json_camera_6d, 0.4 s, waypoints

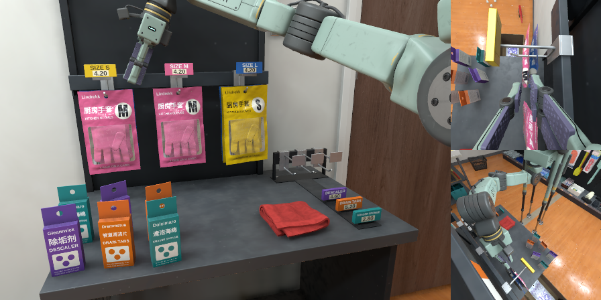R -229 -185 773, -41 89 19, -25 -30 92, 14. Base. Camera 1056, -2 -97 -26
{"arm": {"position": [-0.229, -0.185, 0.773], "rotation": [-0.879, -0.329, -0.345, -0.247, -0.305, 0.920], "gripper": 0.014}, "base": [0.000, 0.000, 0.000]}

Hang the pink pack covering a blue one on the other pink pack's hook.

{"arm": {"position": [-0.246, -0.151, 0.782], "rotation": [-0.885, -0.339, -0.320, -0.239, -0.259, 0.936], "gripper": 0.014}, "base": [0.000, 0.000, 0.000]}
